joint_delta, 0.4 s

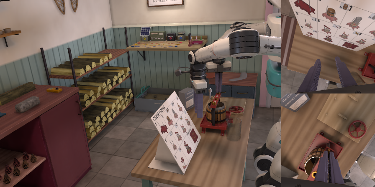R joints 80 45 -93 120 -101 85 -31, 371 -164 839, 0 0 -100, -96 -29 0, 4. L joints 113 49 -123 111 -81 70 -104, 430 241 886, 0 0 -100, 34 -94 0, 41. Torso joints 346. Base. Camera 266 1380 1445, 33 -87 -36, -94 -32 -9

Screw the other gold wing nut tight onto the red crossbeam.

R467501536500486521958497 L500500500500500500500500 B500500500
